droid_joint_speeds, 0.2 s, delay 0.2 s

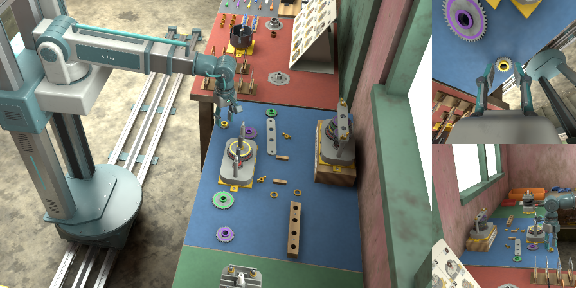R joints -1 84 54 54 0 -84 49, 615 6 34, 0 0 -100, -75 -66 0, 39. Torso joints 628. Camera 788 -1183 1134, -12 69 -72, 99 17 0

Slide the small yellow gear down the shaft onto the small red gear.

[0.00, -0.01, 0.000, 0.000, 0.00, 0.01, 0.00, 0.90, 0.000]
